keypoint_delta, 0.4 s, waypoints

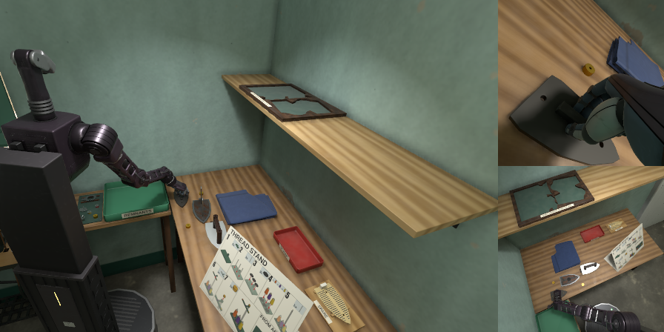R -324 1026 1319, -4 100 4, 96 3 28, 16, tips 14 27 105, 18 56 104, 4 56 102, -8 34 56, -18 33 50. Base. Camera 1048, 4 51 86, 100 -8 0

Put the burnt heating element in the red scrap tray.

R500494500494501498505501501t499494500i501499501m501500502r500501499l501500500
